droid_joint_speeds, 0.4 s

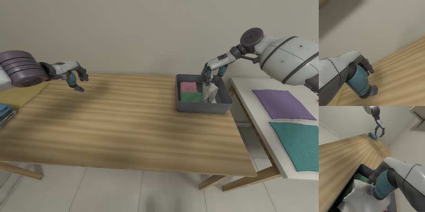R joints 97 53 -67 82 114 -75 -64, 768 -283 971, 1 7 -100, 5 100 7, 4, tips 21 39 153, 34 63 155, 5 64 156. L joints 119 81 -98 124 42 -52 63, 698 388 1014, 26 0 -97, -97 -4 -26, 44, tips 21 -26 153, 30 -90 154, 6 -91 154. Torso joints 442. Base. Head 0 49. Camera 212 0 1394, 66 0 -75, 0 -100 0

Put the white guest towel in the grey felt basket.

[-0.06, -0.05, -0.04, 0.01, 0.01, 0.12, -0.01, 1.00, 0.000, 0.000, 0.000, 0.000, 0.000, 0.000, 0.000, 0.000, 0.000, -0.01, 0.00, 0.00, 0.00, -0.01, 0.00, 0.00, 0.63, 0.000, 0.000, 0.000, 0.000, 0.000, 0.000, 0.000, 0.000, 0.000, 0.002, 0.000, 0.000, 0.000, 0.00, 0.00]
